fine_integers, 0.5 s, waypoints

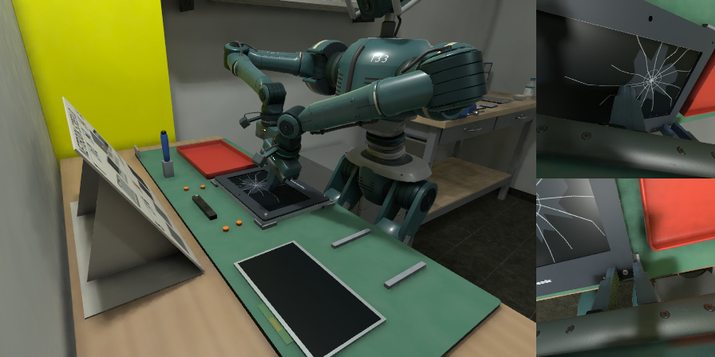R 341 -111 42, 0 0 -100, 0 -100 0, 22. L 427 21 38, 1 -42 -91, 1 -91 42, 0. Base. Camera 834 639 392, -49 -77 -41, -84 53 2
34121,-11141,4227,31409,56,-30,2167,42715,2100,3831,27060,174,51,0,0,0,0

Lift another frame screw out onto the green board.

34168,-11110,4141,31395,11,41,0,42681,2221,3231,27107,189,-15,0,-48,1,0
